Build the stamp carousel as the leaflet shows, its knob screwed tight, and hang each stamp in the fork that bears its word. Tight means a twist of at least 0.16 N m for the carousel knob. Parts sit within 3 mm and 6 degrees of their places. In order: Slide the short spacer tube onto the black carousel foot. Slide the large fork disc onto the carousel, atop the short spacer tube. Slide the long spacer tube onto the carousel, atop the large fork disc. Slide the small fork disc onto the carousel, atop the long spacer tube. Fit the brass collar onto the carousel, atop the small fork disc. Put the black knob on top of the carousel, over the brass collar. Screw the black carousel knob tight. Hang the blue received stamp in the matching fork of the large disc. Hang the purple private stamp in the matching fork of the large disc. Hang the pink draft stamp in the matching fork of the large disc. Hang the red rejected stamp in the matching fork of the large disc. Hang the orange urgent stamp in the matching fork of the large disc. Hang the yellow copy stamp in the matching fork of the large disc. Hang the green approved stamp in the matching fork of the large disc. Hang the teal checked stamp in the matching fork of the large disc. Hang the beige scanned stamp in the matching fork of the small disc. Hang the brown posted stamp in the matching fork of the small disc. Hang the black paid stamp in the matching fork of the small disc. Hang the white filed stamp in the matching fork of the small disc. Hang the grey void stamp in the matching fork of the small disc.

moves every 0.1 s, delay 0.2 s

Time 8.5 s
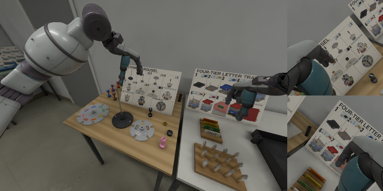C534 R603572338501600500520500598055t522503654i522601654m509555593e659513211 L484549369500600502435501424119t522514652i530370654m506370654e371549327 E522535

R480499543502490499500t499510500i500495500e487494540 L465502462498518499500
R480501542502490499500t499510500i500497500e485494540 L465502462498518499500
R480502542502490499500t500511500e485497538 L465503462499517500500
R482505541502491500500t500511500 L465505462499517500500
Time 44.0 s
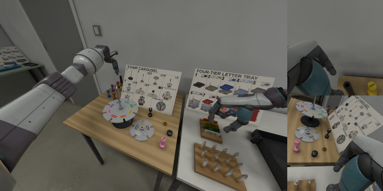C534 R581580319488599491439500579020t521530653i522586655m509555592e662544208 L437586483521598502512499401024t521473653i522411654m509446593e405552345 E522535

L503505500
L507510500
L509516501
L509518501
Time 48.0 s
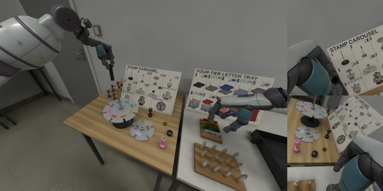C534 R581580319488599490439500579020t521530653i522586655m509555592e662544208 L452541394519598493462501407005t522460653i524424655m509444579e353543310 E522535

L521481456498508500500
L521483459499507500500e503494504
L520487462499507500500i502517494
L517492469499506499500
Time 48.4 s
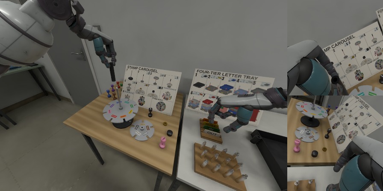C534 R581580319488599490439500579020t521530653i522586655m509555592e662544208 L460532375518598491453501412005t522460653i524424655m509444579e353541309 E522535

L513498477499505499500
L508503486
L503505495
L501504499499501500500
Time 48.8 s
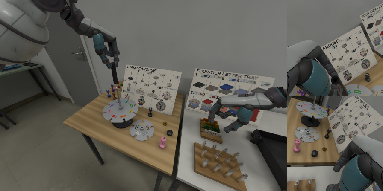C534 R581579319488599491439500579020t521530653i522586655m509555592e662544208 L467529362517598490446501416005t522460653i524424655m509444579e353540310 E522535

hold
hold
hold
L499500500500500499500
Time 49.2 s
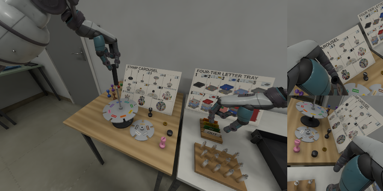C534 R581579319488599491439500579020t521530653i522586655m509555592e662544208 L467531362517598489445500416005t522460653i524424655m509444579e353540310 E522535

L498502499502500499500
L498504499502500499500
L499504500501500499500
L500505500
L500506500
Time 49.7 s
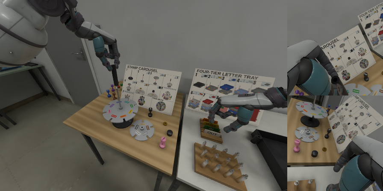C534 R581579319488599491439500579020t521530653i522586655m509555592e662544208 L467532362518598491445502417005t522460653i524424655m509444579e351540308 E522535

L500505500
L500505500
L500505500
L500505500
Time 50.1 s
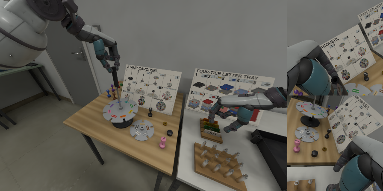C534 R581579319488599491439500579020t521530653i522586655m509555592e662544208 L467534362519598491445503417005t522460653i524424655m509444579e350540306 E522535

L500505500
L499505500
L499504500
hold
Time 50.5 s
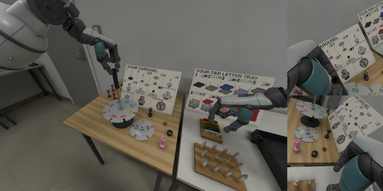C534 R581579319488599491439500579020t521530653i522586655m509555592e662544208 L467536362519598491445503417005t522460653i524424655m509444579e349540305 E522535

hold
hold
L501505500
L500512500
